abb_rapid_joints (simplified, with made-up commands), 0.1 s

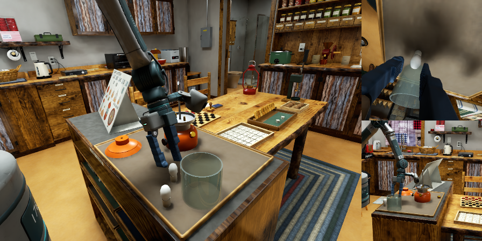R joints -2 40 117 -48 30 129, 518 -78 78, 4 -37 -93, 99 11 0, 40. Torso joints 289. Camera 251 -470 388, 56 74 -37, 79 -61 -5
MoveAbsJ [-1.7,40.3,116.7,-48.2,30.1,129.0], v10, fine, tool0;
g_MoveTo 40.3;
Set_torso [289.3];

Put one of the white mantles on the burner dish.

MoveAbsJ [-1.8,43.0,116.3,-51.4,28.6,132.7], v150, fine, tool0;
